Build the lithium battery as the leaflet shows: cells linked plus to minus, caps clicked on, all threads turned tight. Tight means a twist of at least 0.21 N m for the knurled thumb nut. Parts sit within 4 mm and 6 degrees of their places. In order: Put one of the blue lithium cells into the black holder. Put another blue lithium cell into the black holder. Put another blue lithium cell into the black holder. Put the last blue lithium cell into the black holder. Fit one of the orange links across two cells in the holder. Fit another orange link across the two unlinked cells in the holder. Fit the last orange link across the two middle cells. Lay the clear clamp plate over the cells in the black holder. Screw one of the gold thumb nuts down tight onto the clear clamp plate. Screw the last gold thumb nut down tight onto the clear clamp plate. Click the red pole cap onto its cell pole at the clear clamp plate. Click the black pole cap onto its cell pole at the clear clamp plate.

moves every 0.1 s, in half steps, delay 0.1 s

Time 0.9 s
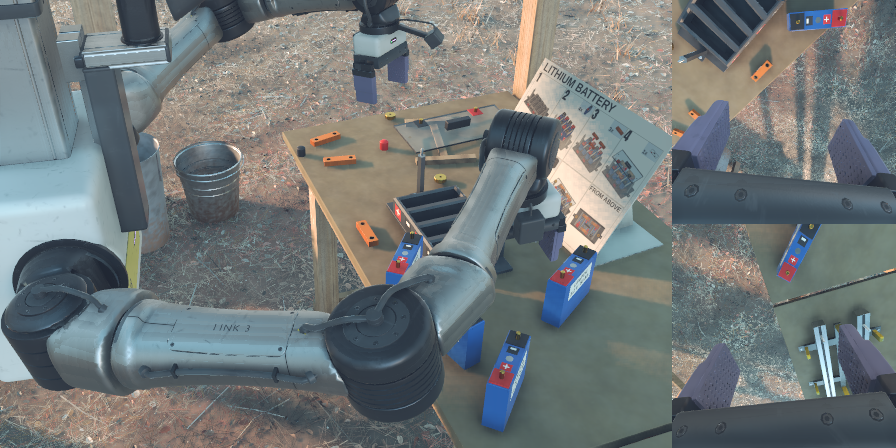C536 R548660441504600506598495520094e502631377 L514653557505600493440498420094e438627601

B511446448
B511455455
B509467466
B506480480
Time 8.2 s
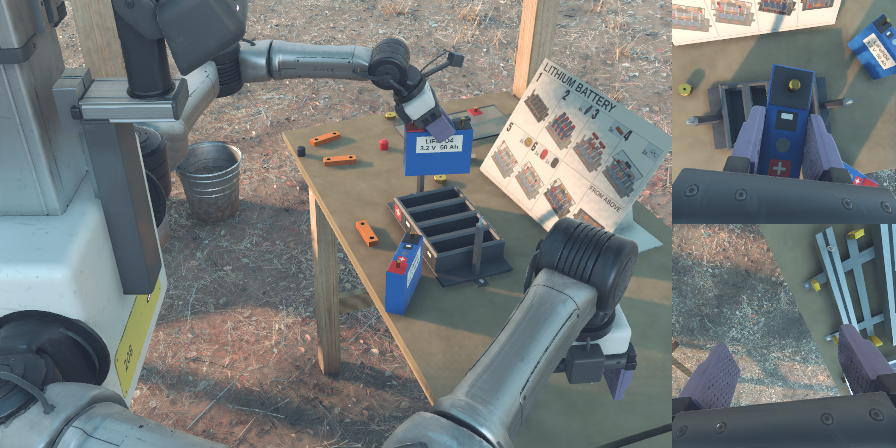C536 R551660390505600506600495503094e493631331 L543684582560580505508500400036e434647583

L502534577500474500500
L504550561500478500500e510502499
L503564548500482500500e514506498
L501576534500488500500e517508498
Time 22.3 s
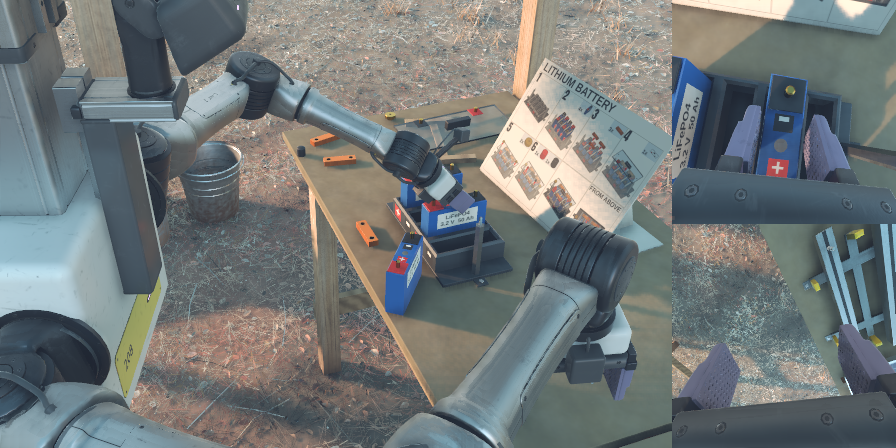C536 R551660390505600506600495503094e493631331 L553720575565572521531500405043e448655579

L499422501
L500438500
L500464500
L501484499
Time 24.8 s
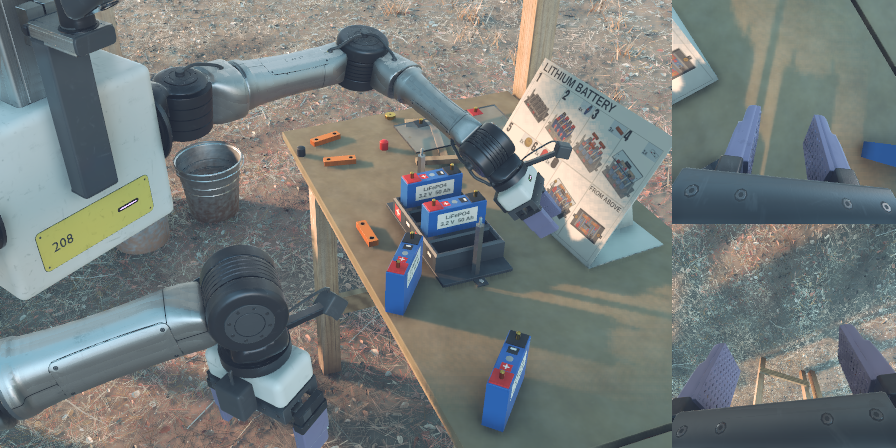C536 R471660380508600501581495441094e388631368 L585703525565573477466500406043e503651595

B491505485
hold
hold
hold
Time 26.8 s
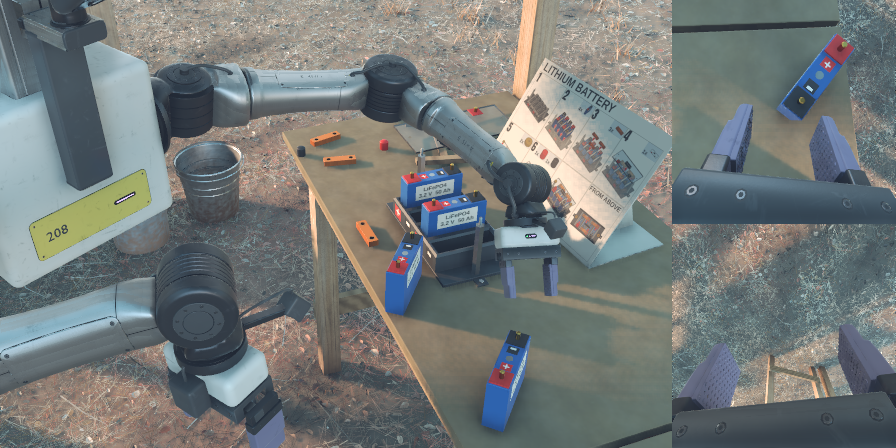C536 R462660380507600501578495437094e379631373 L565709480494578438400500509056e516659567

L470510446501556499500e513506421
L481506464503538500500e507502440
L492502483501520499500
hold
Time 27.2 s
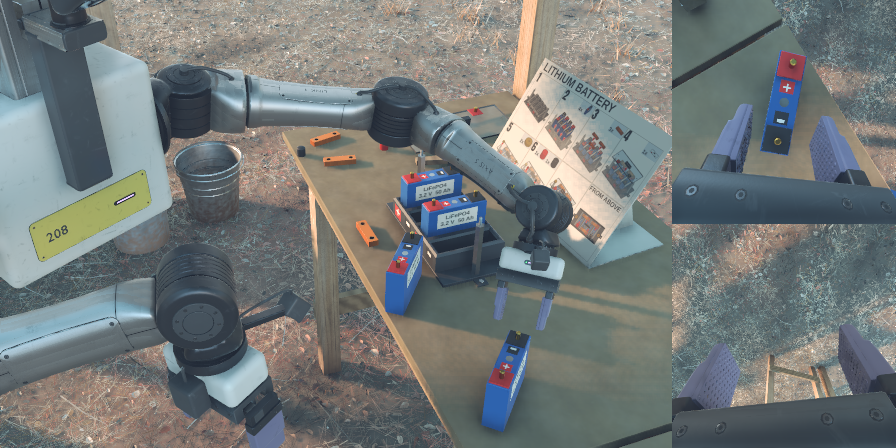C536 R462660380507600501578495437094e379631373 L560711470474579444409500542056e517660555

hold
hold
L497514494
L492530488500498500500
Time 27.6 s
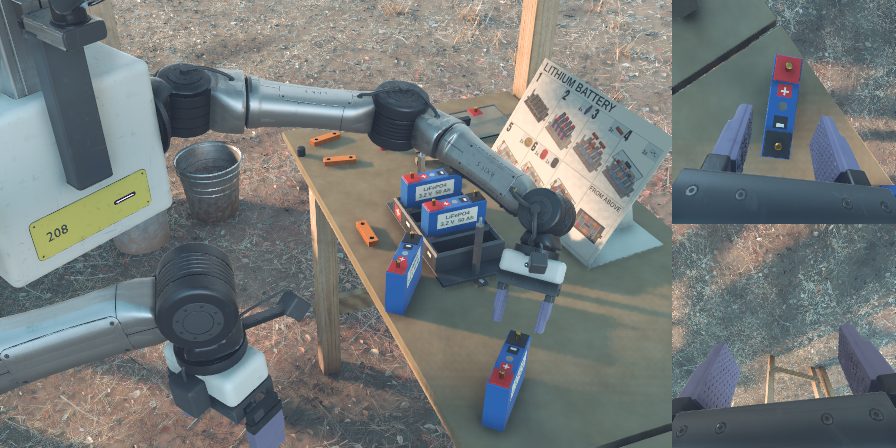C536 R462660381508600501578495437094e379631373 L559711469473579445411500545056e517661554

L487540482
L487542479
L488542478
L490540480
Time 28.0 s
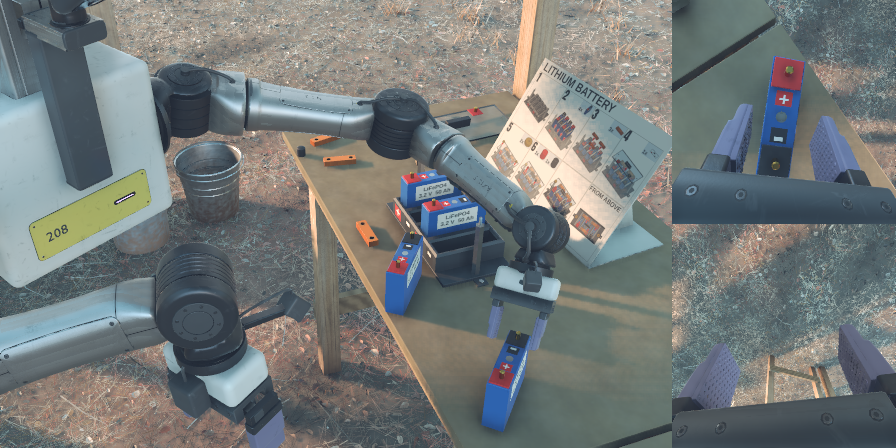C536 R462660380507600501578495437094e379631373 L557718466473579445410500544056e517664551

L491534481
L494526484
L498516491
hold
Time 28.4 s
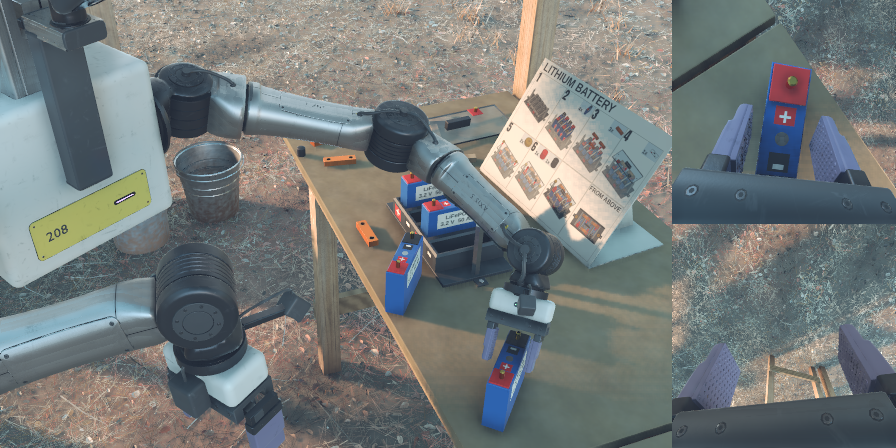C536 R462660380507600501578495437094e379631373 L555726462473579445410500544056e516668547

hold
L499498501500500500460
L500500500500500500460
L500500500500500500460
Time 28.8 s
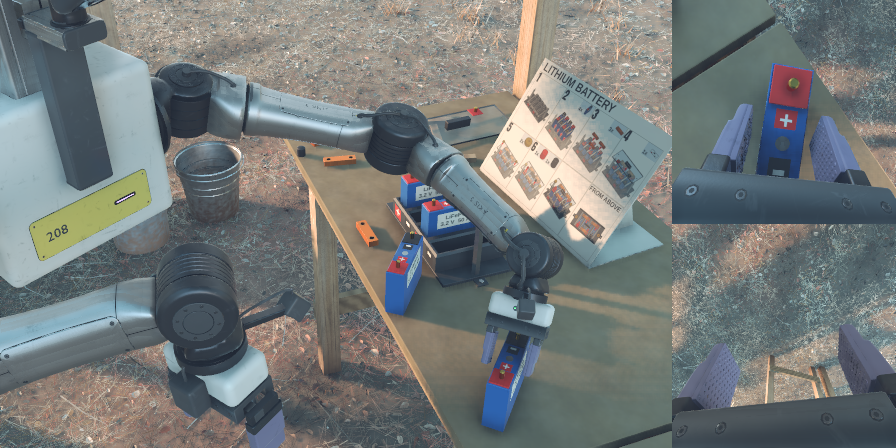C536 R462660380508600501578495437094e379631373 L555726462473579445410500544056e516668547

hold
L500500500500500500460
L500500500500500500460
L500500500500500500464
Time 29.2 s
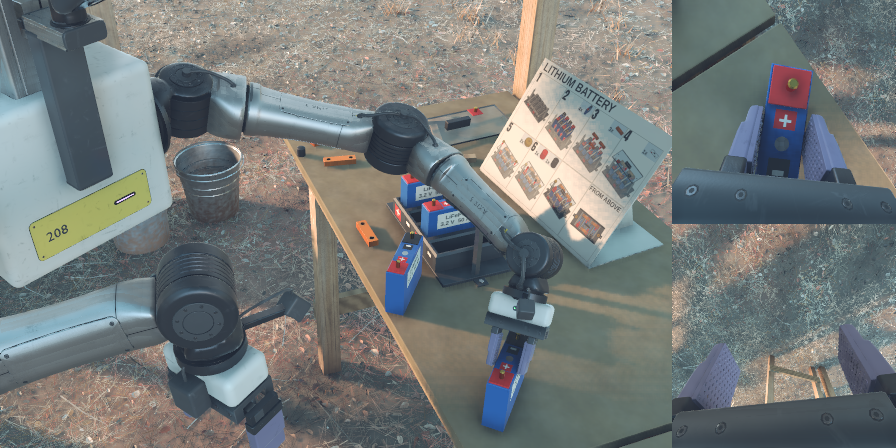C536 R462660380508600501578495437094e379631373 L555726462473579445410500544036e516669547

hold
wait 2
L500478500
L499452501
L503414500
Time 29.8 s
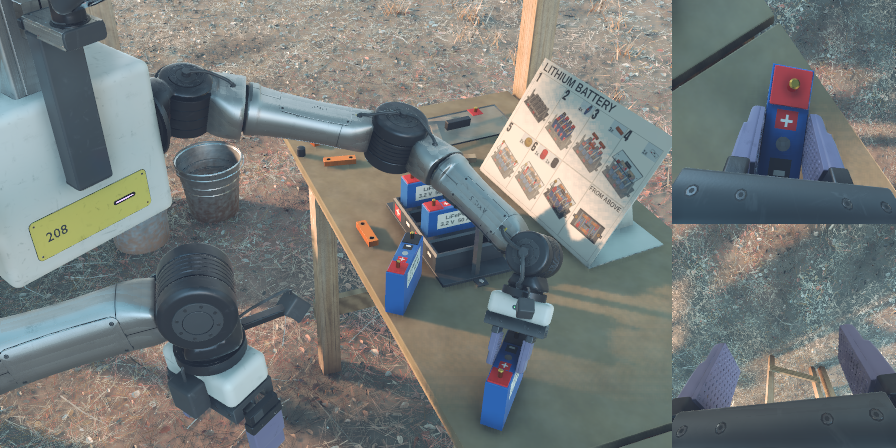C536 R462660380507600501578495437094e379631373 L555725462473579445410500544036e516668547

L507386499500500500500
L507372499
L504376499e506442513
L503382500e505446509
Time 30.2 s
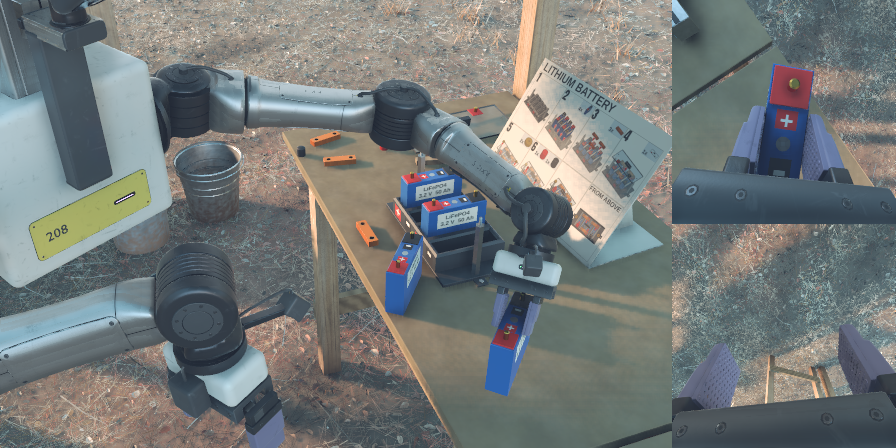C536 R462660380507600501578495437094e379631373 L555700462473579446410499544036e518656552

L501390499e504450504
L501414499
L503444500
L501470501
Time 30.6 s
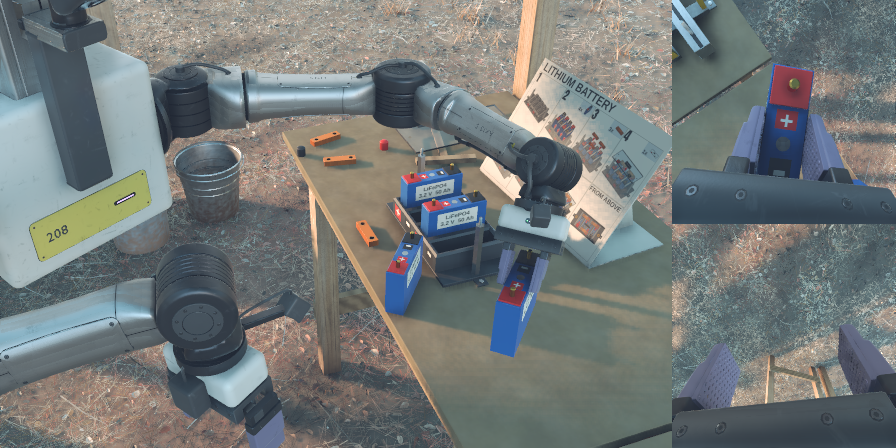C536 R462660380507600501578495437094e379631373 L555682462473579445410500544036e519648552

hold
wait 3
L503494500
L504494499
hold
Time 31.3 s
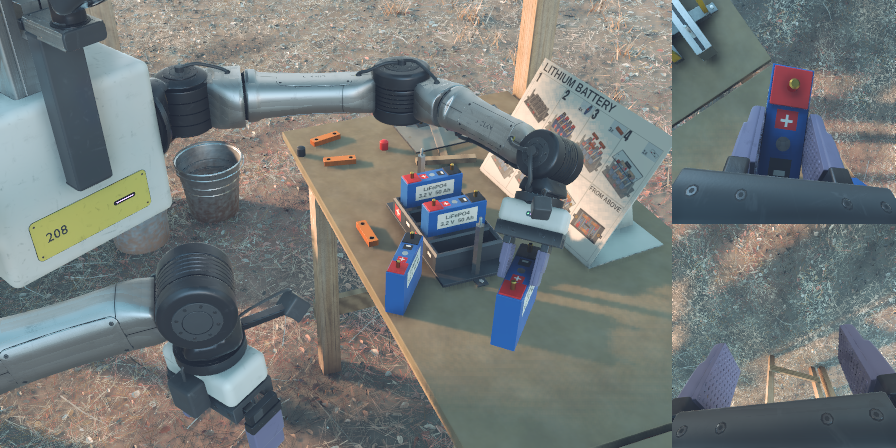C536 R462660380507600501578495437094e379631373 L555681462473579445410500544036e519648552

hold
hold
B500500501
B497501508
B491505520
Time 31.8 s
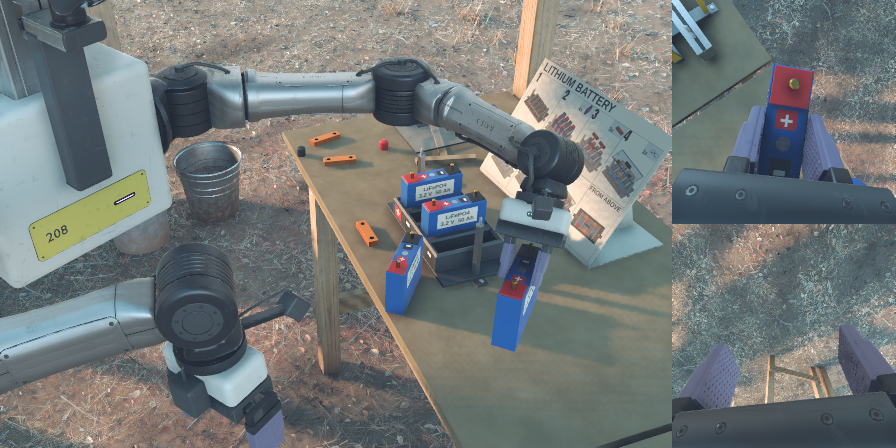C536 R462660381507600501578495437094e380631373 L555681462473579445410500544036e518648553

B484509535
B478513549
B473517560
B470521568
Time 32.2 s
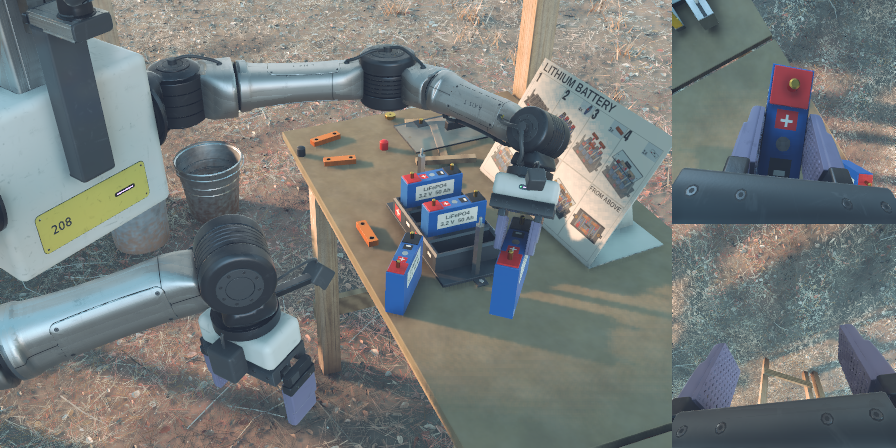C536 R472659395507600502583495445094e390631380 L557681484478579443407500536036e512648571

B469524573
L501494501 B470526575
B472526573
B476526568
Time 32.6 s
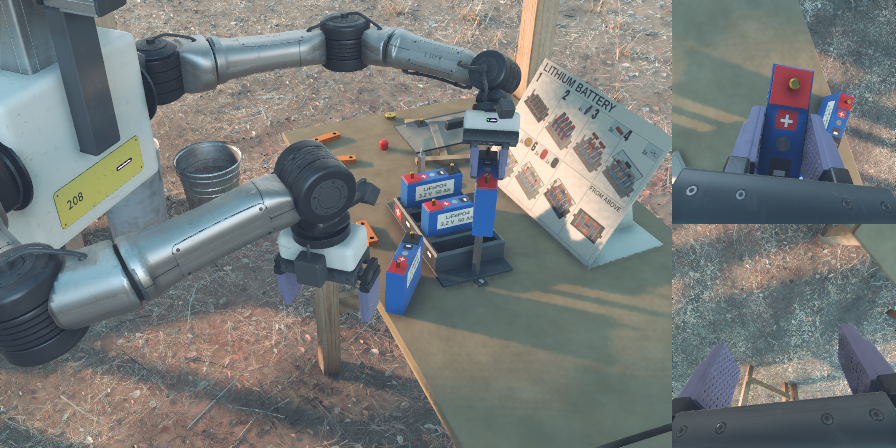C536 R490660434507600503593495463094e413631402 L554681539491579440401500515036e492648614

B480524560
B485520549
B489515537
B494509522
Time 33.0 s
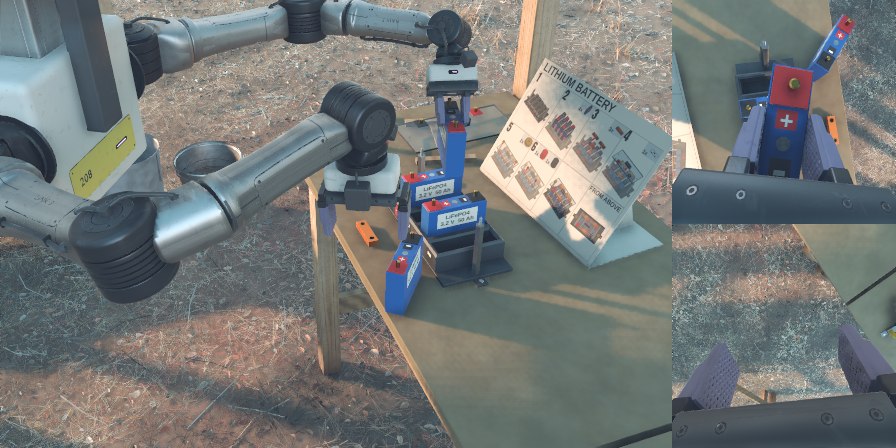C536 R501660470506600504598495481094e432631424 L546681585502579439400500497036e471648647

hold
hold
hold
hold
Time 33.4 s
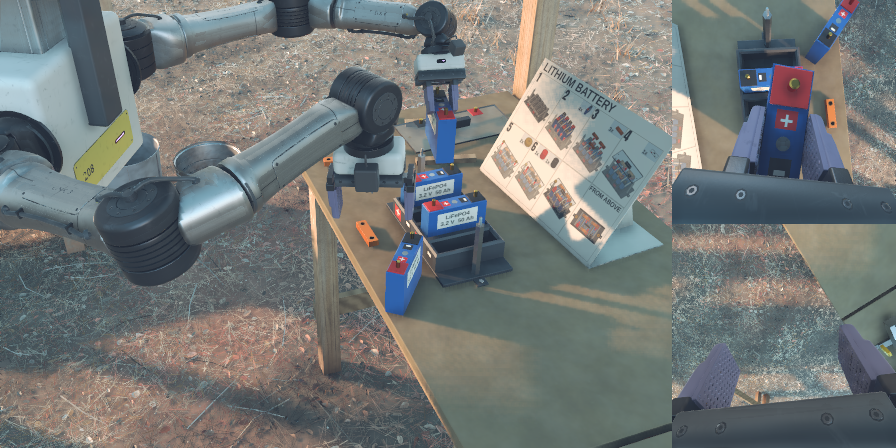C536 R503659477506600504599495484094e435631429 L543681593504579439400500493036e466648654

hold
hold
hold
L506494492500486500500
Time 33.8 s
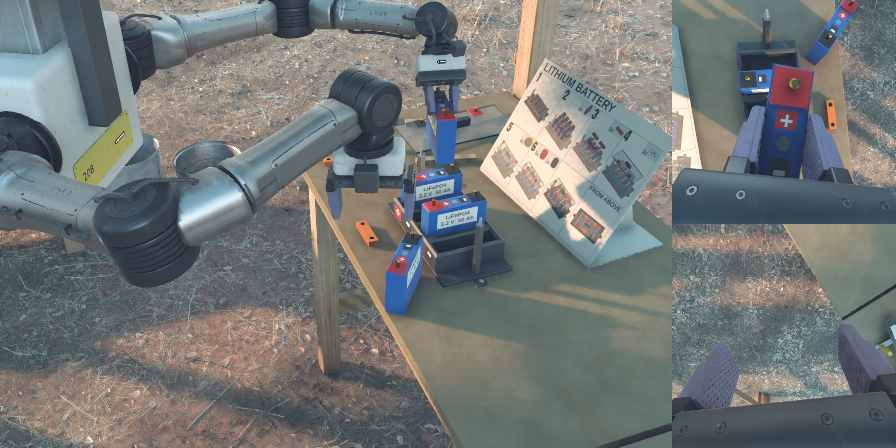C536 R503660477506600505599495484094e435631429 L543681594504579439400500493036e466648654

L511492482500472500500
L514490471500456500500
L519490464500442500500
L522490459500436500500
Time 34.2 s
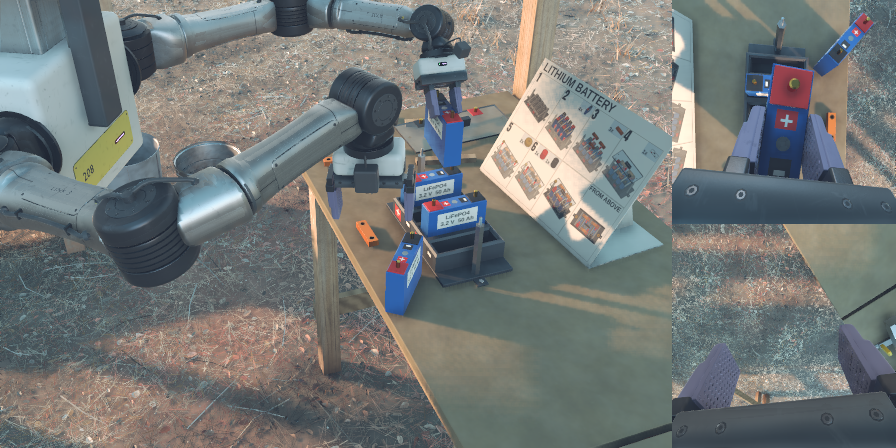C536 R503660477506600505599495484094e435631429 L545681590515579441403500475036e466647655

L522490459500434500500
L521488457499434499500
L519488459499432499500
L519490459500432500500
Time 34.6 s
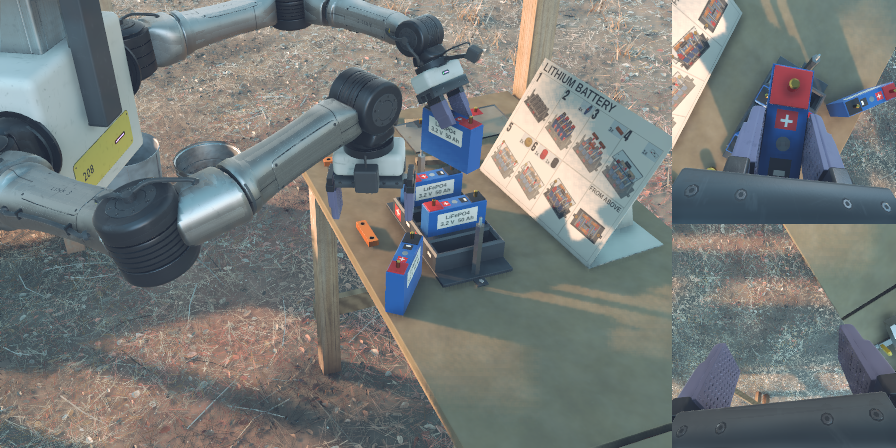C536 R503660477506600505599495484094e435631429 L550681580544579457430500428036e468640651

L519488459500432500500e528466445
L518490460500434500500e530468435
L516492461500436500500
L515502465500438500500
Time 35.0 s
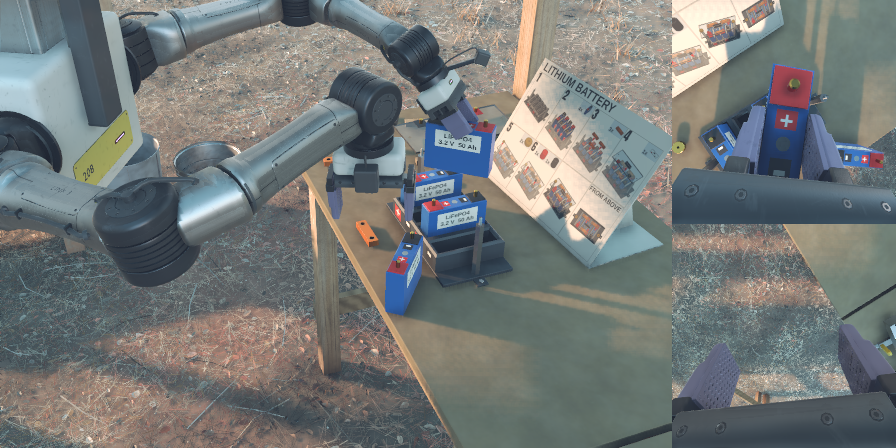C536 R503660477506600504599495484094e435632429 L553680571559579484473500404036e474635638

L513512470499444499500
L510530472500452500500
L508542476500458500500
L507556481500466500500
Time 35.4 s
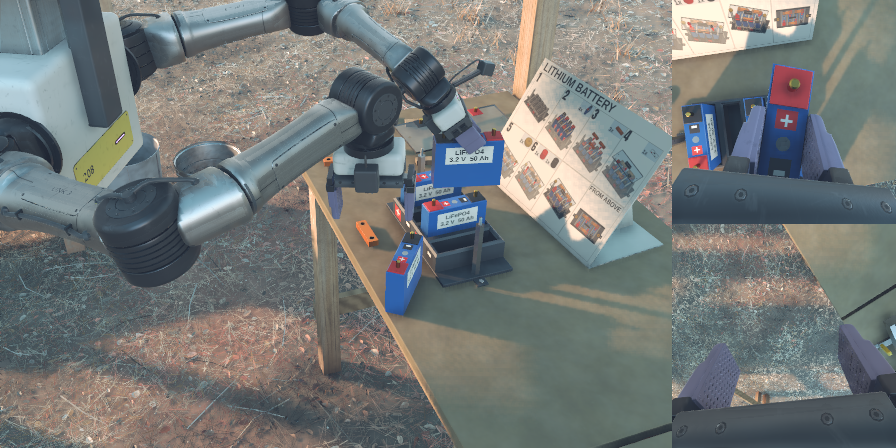C536 R503660477506600504599495484094e435631429 L556685565561579507512500401036e479637624

L505568485500474500500
L503580489500482500500
L502584493500488500500e506538471
L500570497
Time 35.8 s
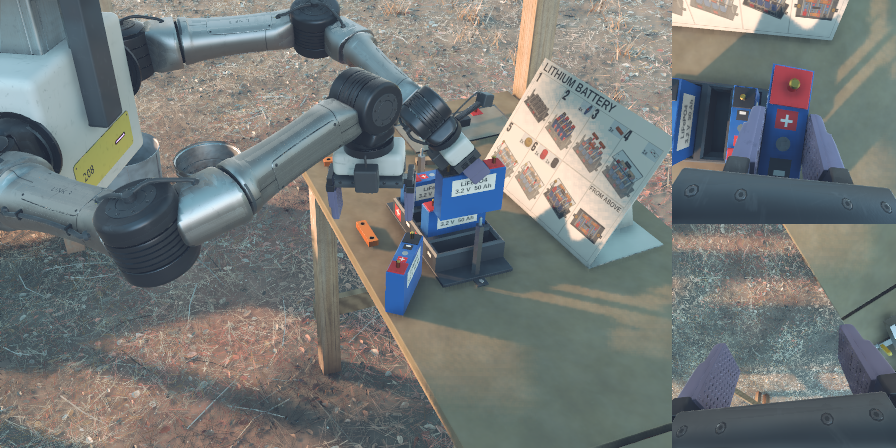C536 R503660477506600505599495484094e435631429 L557702562559579518529500404036e481646615

L500548497
L500522500
hold
hold
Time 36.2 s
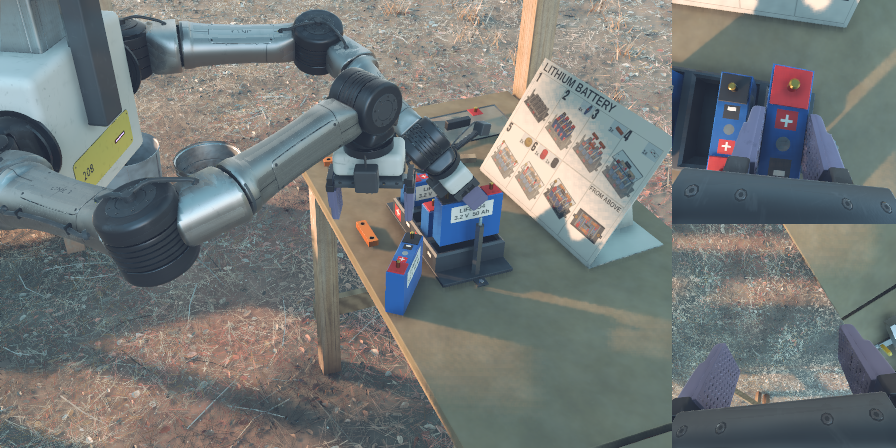C536 R503660477506600505599495484094e435631429 L557712561559579519530500405036e481650613

L503492500
L503496500
L500510500500498500500
L500526500
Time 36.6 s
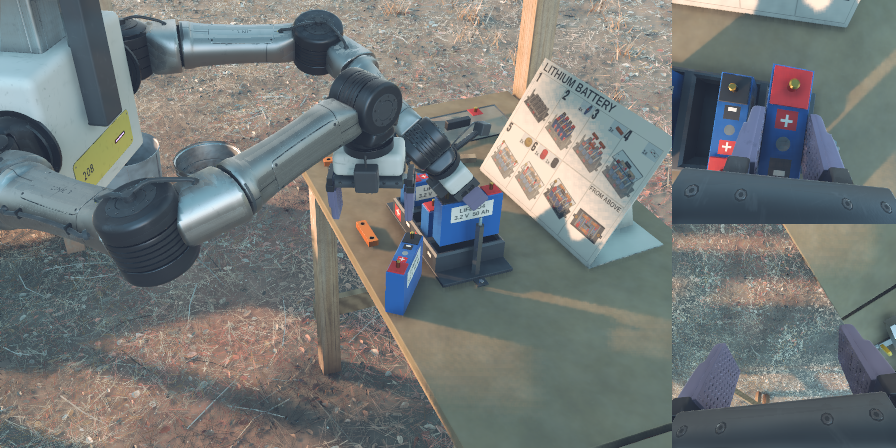C536 R503660477506600505599495484094e435631429 L557711561558579519530500405036e481650613

L500536500
L500540500
L503544503
L503532500
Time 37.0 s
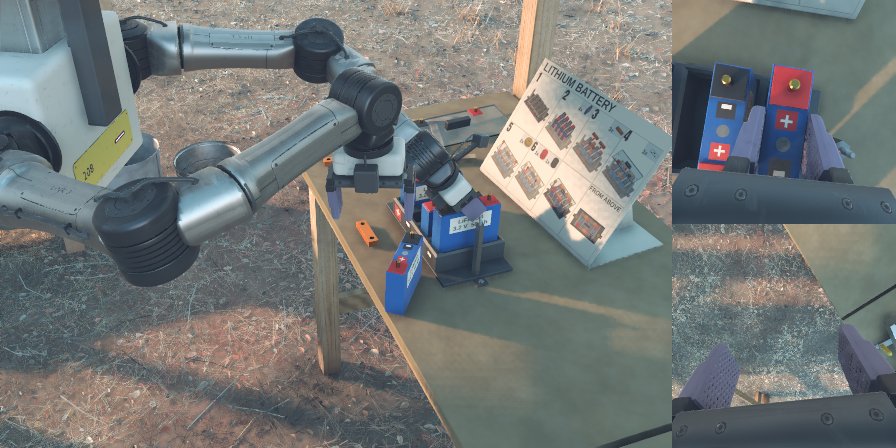C536 R503660477506600505599495484094e435631429 L557721561558579519531500405036e481656611

L503514500
hold
hold
L503500500500500500510
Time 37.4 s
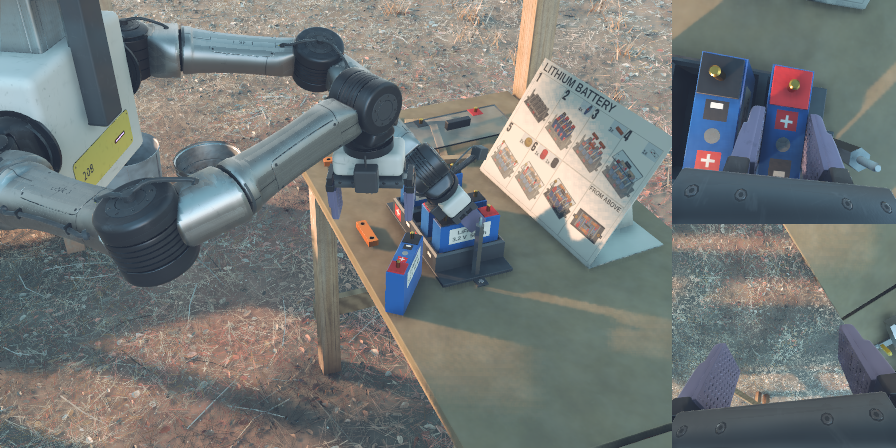C536 R503660477506600505599495484094e435631429 L557724561558579519531500405036e481658611

L503500500500500500507
hold
hold
L497500500
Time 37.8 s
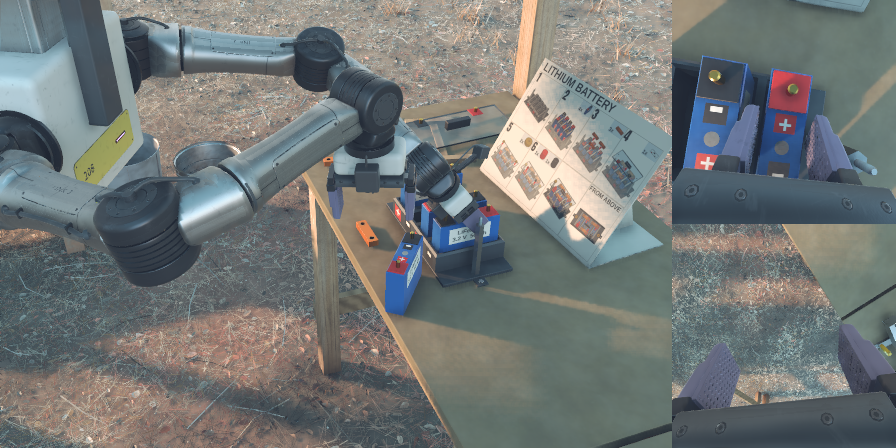C536 R504659477506600505599495484094e435631429 L557724562558579519531500405046e481658610

L497482500
L497458500500502500500
L497436497500508500500
L493426495500516500513
